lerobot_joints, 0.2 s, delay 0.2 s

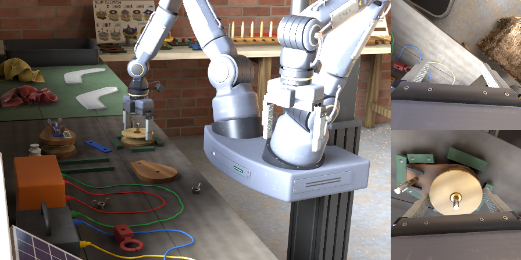R joints 63 23 8 117 -33 27 -43, 246 -489 45, 0 0 -100, -26 97 0, 110. L joints 7 -14 -18 114 -24 72 4, 259 400 287, 0 0 -100, -39 92 0, 110. Torso joints 524. Base. Camera 1042 1470 695, -44 -85 -29, -89 45 3
{"right_j1.pos": 63.1, "right_j2.pos": 23.3, "right_j3.pos": 8.2, "right_j4.pos": 116.7, "right_j5.pos": -33.0, "right_j6.pos": 27.0, "right_j7.pos": -43.2, "right_grip.pos": 100, "left_j1.pos": 7.0, "left_j2.pos": -14.1, "left_j3.pos": -18.2, "left_j4.pos": 114.1, "left_j5.pos": -23.6, "left_j6.pos": 72.0, "left_j7.pos": 3.8, "left_grip.pos": 100, "t1.pos": 524.5, "forward.pos": 0.0, "left.pos": 0.0, "turn_left.pos": 0.0}

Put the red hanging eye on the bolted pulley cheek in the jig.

{"right_j1.pos": 64.2, "right_j2.pos": 12.3, "right_j3.pos": 13.1, "right_j4.pos": 117.1, "right_j5.pos": -25.1, "right_j6.pos": 37.5, "right_j7.pos": -48.7, "right_grip.pos": 64, "left_j1.pos": 7.0, "left_j2.pos": -14.1, "left_j3.pos": -18.2, "left_j4.pos": 114.2, "left_j5.pos": -23.6, "left_j6.pos": 71.9, "left_j7.pos": 3.8, "left_grip.pos": 100, "t1.pos": 524.5, "forward.pos": -0.1, "left.pos": 0.1, "turn_left.pos": 0.0}
